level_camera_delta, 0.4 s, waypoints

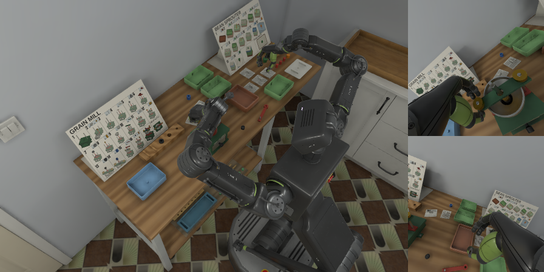R 269 970 1097, -20 97 -16, -62 1 79, 33, tips 15 23 125, 24 71 125, 6 71 125, -10 41 66, -21 39 60. L -26 1082 858, 0 100 0, 74 0 -67, 33, tips 15 -23 124, 24 -70 125, 6 -71 125, -10 -40 66, -21 -39 60. Base. Camera 1287, -1 81 59, 100 1 0

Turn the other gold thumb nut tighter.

R500500500500500500499t500501500i500500500m500500500r500500499l500500500 L500500500500500500489t500494500i500505500m500506500r500500500l500500500 B500500500
